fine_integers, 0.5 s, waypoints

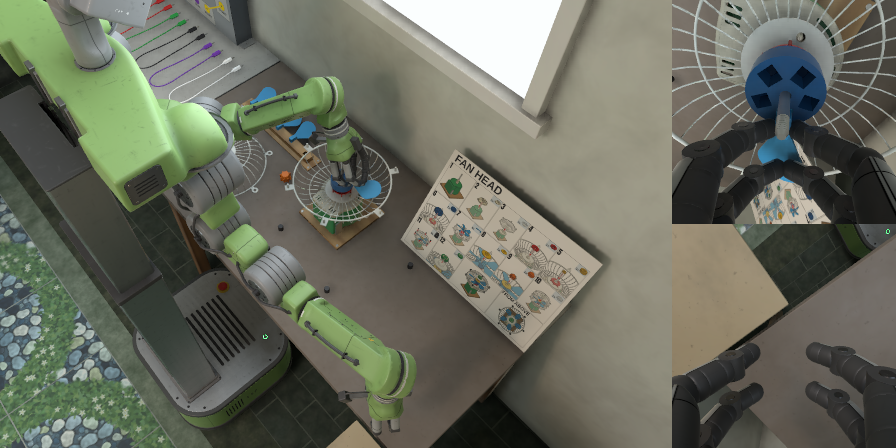R 122 -669 98, 0 1 -100, 56 83 1, 36, tips 19 -26 147, 18 26 146, -18 26 147, -18 -26 147. L 446 -231 185, 9 -38 -92, 94 33 -4, 6, tips 18 10 147, 18 -12 147, -18 -5 145, -18 5 145. Base. Camera -165 -854 1350, 35 40 -84, 75 -66 0
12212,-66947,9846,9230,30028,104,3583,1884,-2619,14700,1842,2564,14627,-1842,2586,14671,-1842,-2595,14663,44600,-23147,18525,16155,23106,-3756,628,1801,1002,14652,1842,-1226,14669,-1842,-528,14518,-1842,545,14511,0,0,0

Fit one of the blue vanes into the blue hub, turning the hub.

12204,-66938,9853,9231,30033,82,3590,1880,-2602,14696,1842,2552,14631,-1842,2616,14694,-1842,-2537,14672,43328,-23426,18429,20177,20214,-4505,0,1909,-201,14149,1742,573,13869,-1842,872,13818,-1842,-855,13811,-7,-1,3
